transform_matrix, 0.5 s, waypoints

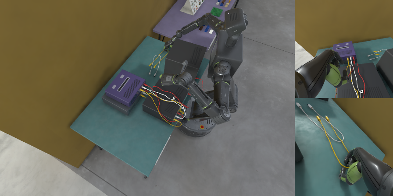R 483 -353 -5, -8 15 -98, 95 30 -3, 7, tips 17 31 106, 18 63 107, 7 44 74, -10 40 66, -21 39 59. L 381 336 419, -1 -42 -91, -100 1 0, 11, tips 18 -29 106, 17 -65 108, 6 -43 74, -10 -40 66, -21 -39 60. Base. Camera 318 1064 1391, 14 -49 -86, -96 -27 0
right matrix: -0.294 0.952 -0.085 0.483 0.940 0.304 0.152 -0.353 0.171 -0.035 -0.985 -0.005; gripper: 0.007; thumb: 0.017 0.031 0.106; index: 0.018 0.063 0.107; middle: 0.007 0.044 0.074; ring: -0.010 0.040 0.066; little: -0.021 0.039 0.059
left matrix: -0.005 -1.000 -0.006 0.381 -0.907 0.007 -0.420 0.336 0.420 0.004 -0.907 0.419; gripper: 0.011; thumb: 0.018 -0.029 0.106; index: 0.017 -0.065 0.108; middle: 0.006 -0.043 0.074; ring: -0.010 -0.040 0.066; little: -0.021 -0.039 0.060
base: 0.000 0.000 0.000

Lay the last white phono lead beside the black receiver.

right matrix: -0.294 0.951 -0.091 0.481 0.940 0.305 0.151 -0.353 0.172 -0.041 -0.984 -0.007; gripper: 0.004; thumb: 0.018 0.031 0.106; index: 0.018 0.055 0.107; middle: 0.006 0.044 0.075; little: -0.022 0.039 0.059
left matrix: -0.006 -1.000 -0.006 0.381 -0.908 0.007 -0.419 0.336 0.419 0.003 -0.908 0.419; index: 0.018 -0.065 0.107; middle: 0.006 -0.044 0.074; ring: -0.010 -0.040 0.065
